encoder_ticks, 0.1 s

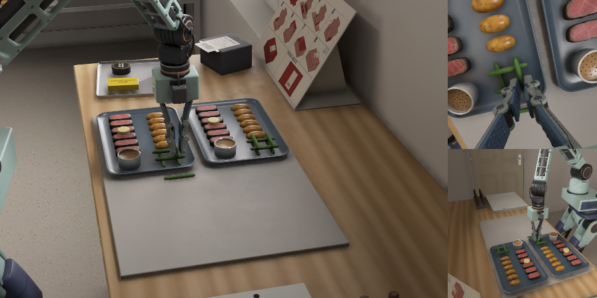R joints -14 44 30 102 -31 43 -38, 429 304 59, 0 0 -100, 99 15 0, 8. Torso joints 382. Base. Camera 410 -1186 894, 7 87 -50, 100 -8 0
1883,2549,2392,3204,1699,2534,1617,8,382,0,0,2048

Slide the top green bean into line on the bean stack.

1881,2552,2390,3205,1697,2530,1619,18,382,0,0,2048
